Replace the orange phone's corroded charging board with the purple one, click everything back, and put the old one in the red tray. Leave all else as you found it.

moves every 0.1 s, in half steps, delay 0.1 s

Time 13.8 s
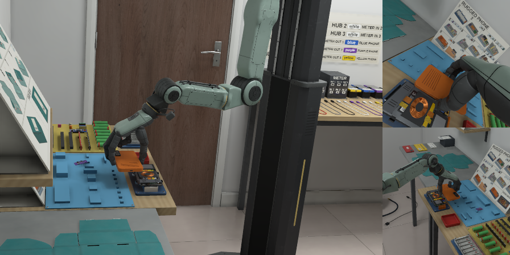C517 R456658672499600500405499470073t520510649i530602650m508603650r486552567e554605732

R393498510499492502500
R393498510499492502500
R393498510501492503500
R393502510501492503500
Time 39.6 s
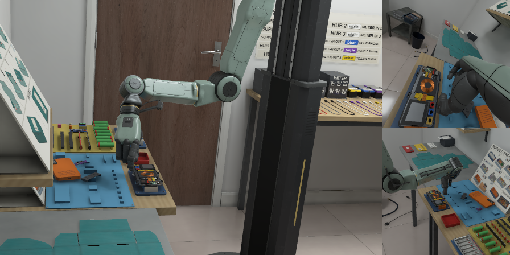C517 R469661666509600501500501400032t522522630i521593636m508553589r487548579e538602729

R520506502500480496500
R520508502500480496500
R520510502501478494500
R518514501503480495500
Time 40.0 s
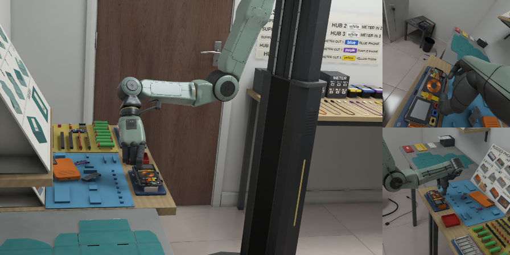C517 R474663667512599503516501401030t522522630i522590631m508553589r487548579e536602727

R515522502502484497500
R511526501501488498500
R506518501
hold
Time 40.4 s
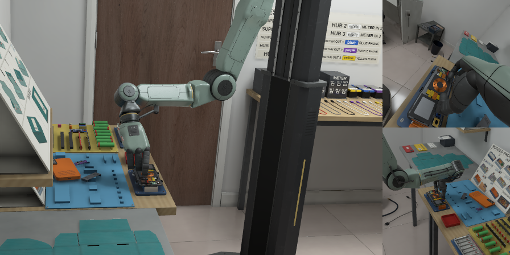C517 R476667667513599505525501403030t522522630i522590631m508553589r487548579e534601726

hold
hold
R501506498
R501514498499500497500t500501499i500498499
R500512500t500501500i500499500
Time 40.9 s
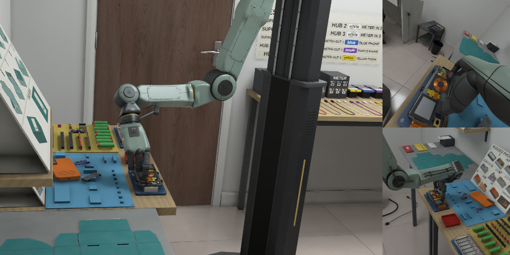C517 R476668667513599505525501403030t522522630i522590631m508553589r487548579e534601726

R497504501t500502500i500498500m500500499r500500499
R498502499t500505499i500496499m500500496r500500497
R500504500t500506498i501494498r500500496
Rt501506498i501494498m500500496r500500496
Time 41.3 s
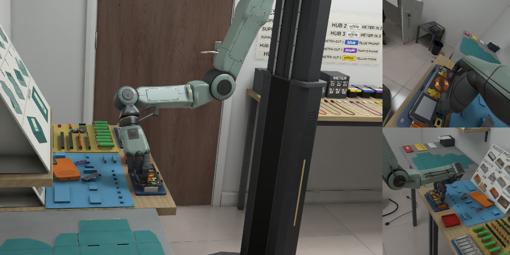C517 R476669667514599504525501403027t522524629i522588630m508553587r487548577e534601726

Rt501507499m500500496r500500497
R500502500497500501500m500500496r500500497
R500502500496500500500m500500496r500501497
R500500500494502499500m500500496r500501497
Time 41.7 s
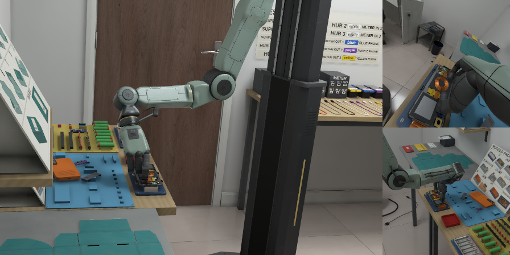C517 R476669667514599503525500403027t522525629i522588630m508553582r487548573e534601726

R500500500494502499500m500500496r500501497
R500500500494500499500
R500502500494500499500t500506498m500501498r500501497
R500502500493500496500
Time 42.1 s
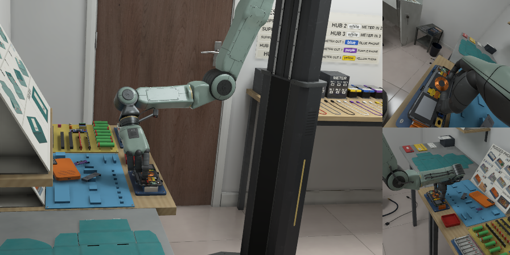C517 R476669667514599499525496403026t522525629i522588630m508553577r487550570e534601727

R500502500495500497500
R501502498498500499500r500502499
R501502498502500501500
R501504498504500500500
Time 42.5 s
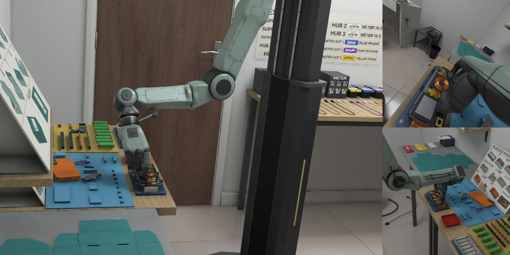C517 R476669667515599497524493403027t522525628i522588630m508554576r486552567e534601727

R501504498506500501500
Rt500503500i501496500m500500502r500498503
Rt499499501i500500501m500499508r500498506
Rt499497502i499503502m500499509r500497509
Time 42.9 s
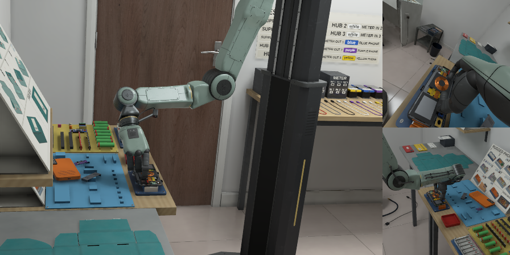C517 R476669667514599500524497403027t522525629i522588630m508554578r487551569e534601727

Rt499496502m500500507r500499507
Rt499496502i499504502m500500506r500499506
Rt499495502
Ri500501500
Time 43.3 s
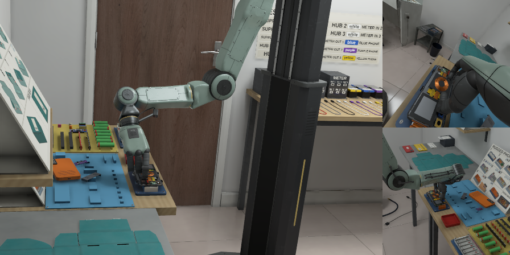C517 R476669667514599500524497403029t522524630i521591632m508553589r487549579e534601727

Rr500500501
Rt499495502
hold
R501502503t498494502i500499500
R501490503500506500500
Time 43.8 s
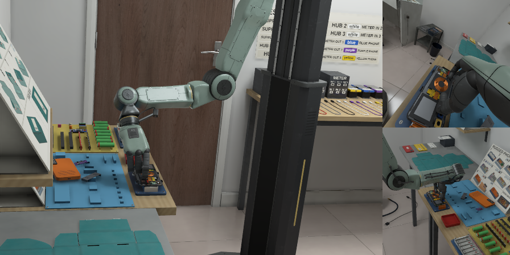C517 R476669667514599500525497403031t521522630i521591632m508553589r487549580e534601727

R501480503500516500500t498493504i500501502
R503480502500526500500t498496505i499503505
R505488503500534500500t499500504
R503494502500538500500t500502502
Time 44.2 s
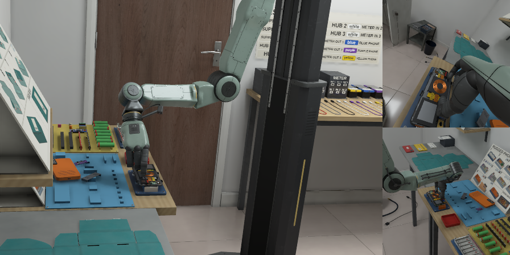C517 R476665667514599498506497400039t519516636i521594637m508553589r487549580e541603730

R503498502502538501500
R504500500502538501500t501501500
R504500500501538503500
R503500502501538503500
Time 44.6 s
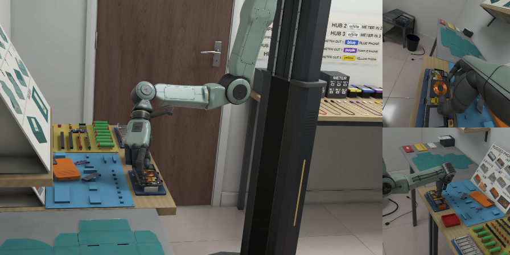C517 R477665667513599495477498403036t520518636i520594637m508553589r487549580e551605734

R503500502502538501500
R504502500502538501500
R504502500502536501500
R504500500502536501500
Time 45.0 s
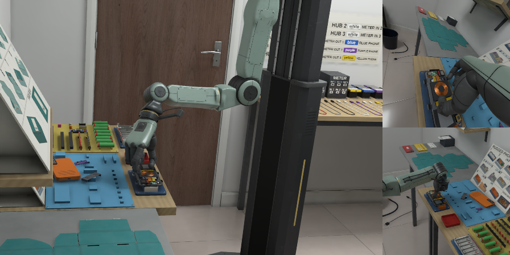C517 R478665668511599493450500413036t520518636i520594637m508553589r487549580e560606737

R504500500502538501500
R506500501502538501500
R503500502502538501500
R503500502502538501500
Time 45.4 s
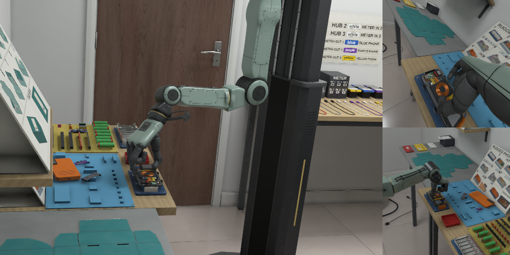C517 R479665668509599492427501432036t520518636i520594637m508553589r487549580e566606740

R504500500502538501500
R504500500502538501500
R504500500501538498500
R504502500501536498500
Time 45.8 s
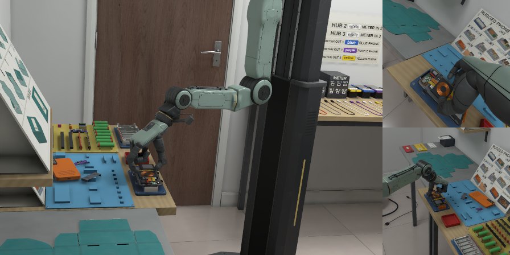C517 R479665668506599491410502456036t520518636i520594637m508553589r487549580e569606743

R504502500503534499500
R502502501502526501500
R500504500500516500500
hold
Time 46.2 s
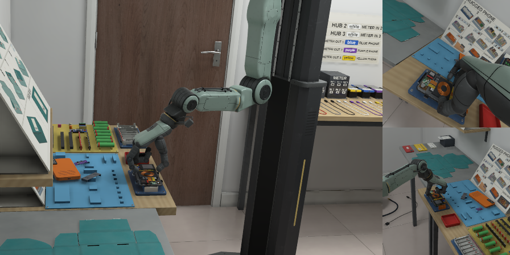C517 R480666668505599491403502475036t520518636i520594637m508553589r487549580e569606743

R500502500500502500500
hold
hold
R502508501
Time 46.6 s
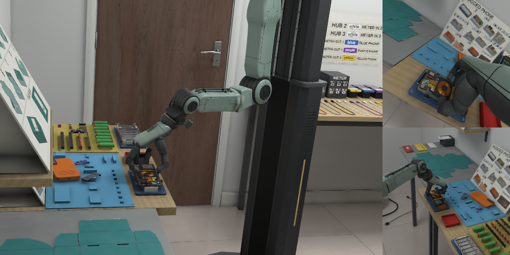C517 R480666668504599490403502475036t520518636i520594637m508553589r487549580e569606743

R502516501t500502497i500498497
R502514501t502505492i502495493
hold
Rt500501502i500499502
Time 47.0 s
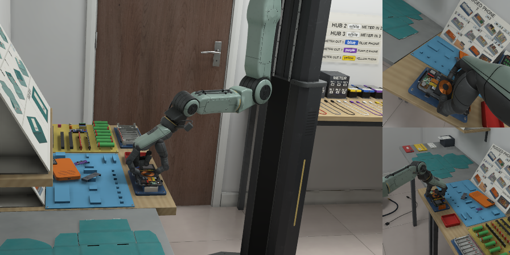C517 R480668668504599491403502475032t522521630i522592632m508553589r487549580e569606743

Rt498502505i499496504m500500497r500500497
Rt499503504i500496503m500499496r500500496
R500500500t500504498i500497498
R500496500i501497497m500500496r500500497
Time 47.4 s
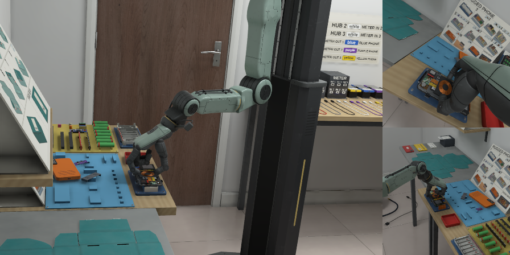C517 R480668668504599490403502475031t521522634i521591635m508552586r487549576e569606743

R500490500i501496497r500501497
R500484500t501505498i501495498m500500497r500501497
R500484500m500500497r500501497
Rt500507498i500494498m500500497r500501497
